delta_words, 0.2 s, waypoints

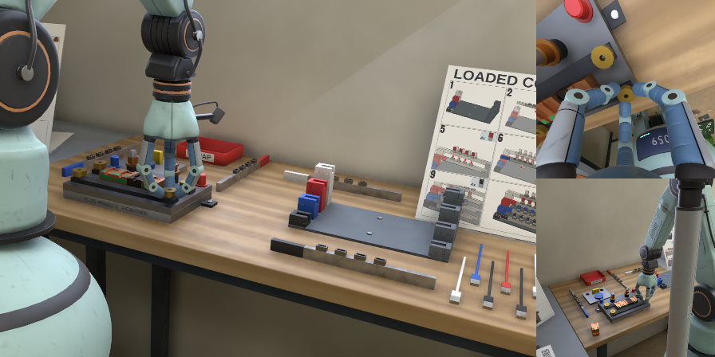R -139 329 928, 0 100 0, 17 0 -99, 19, tips 0 -17 147, 15 10 146, -16 8 147. Base. Camera 381, 2 31 95, 100 -7 0

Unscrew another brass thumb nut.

R up 1 ccw 27 close 16t500514494i484488491m518492491
